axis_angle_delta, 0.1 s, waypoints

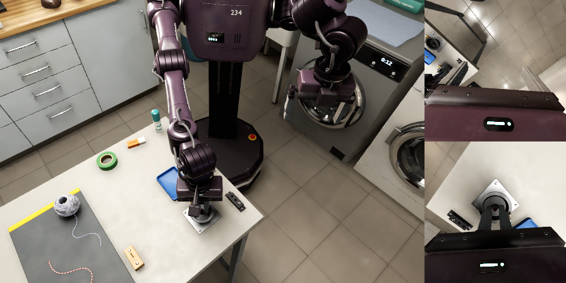R 713 -14 42, 7 2 -100, 11 -99 -2, 14. L 546 242 256, 0 0 -100, 0 100 0, 110. Camera 1044 45 763, -61 -6 -79, -10 99 0

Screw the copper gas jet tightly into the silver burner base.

right position: 0.1 0.1 0.1; rotation: -0.44 0.06 -0.90 0.3; gripper: 1.0
left position: 0.0 0.0 -0.1; rotation: 0.59 -0.79 -0.13 0.1
